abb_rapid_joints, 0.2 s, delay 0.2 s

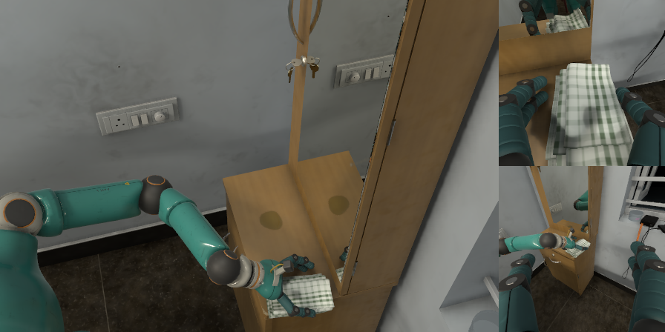R joints 63 82 50 142 98 -85 127, 425 -228 977, 78 53 -34, 56 -83 0, 126, tips 0 -75 146, 12 74 147, -12 74 147. L joints 103 38 -52 96 -156 80 -34, 721 -2 689, 79 -13 -60, -22 -97 -8, 94, tips 0 56 146, 12 -55 147, -12 -56 146. Torso joints 171. Camera 427 -601 2019, 15 58 -80, 97 -26 0
T_ROB_R: MoveAbsJ [62.8,81.8,50.4,141.6,98.4,-85.2,126.7], vmax, fine, tool0;
T_ROB_R: g_MoveTo 126.1;
T_ROB_R: Set_thumb [0.0,-74.9,145.6];
T_ROB_R: Set_index [11.5,73.6,146.7];
T_ROB_R: Set_middle [-11.5,73.6,146.7];
T_ROB_L: MoveAbsJ [103.4,38.1,-52.1,96.4,-156.4,80.4,-34.0], vmax, fine, tool0;
T_ROB_L: g_MoveTo 94.4;
T_ROB_L: Set_thumb [0.0,56.2,145.6];
T_ROB_L: Set_index [11.5,-54.9,146.8];
T_ROB_L: Set_middle [-11.5,-55.7,146.4];
Set_torso [171.5];

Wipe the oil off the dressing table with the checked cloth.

T_ROB_L: MoveAbsJ [103.4,38.2,-51.8,96.2,-155.8,80.2,-34.0], vmax, fine, tool0;
T_ROB_L: g_MoveTo 64.8;
T_ROB_L: Set_thumb [0.0,43.8,145.6];
T_ROB_L: Set_index [11.5,-35.2,146.8];
T_ROB_L: Set_middle [-11.5,-37.8,147.2];
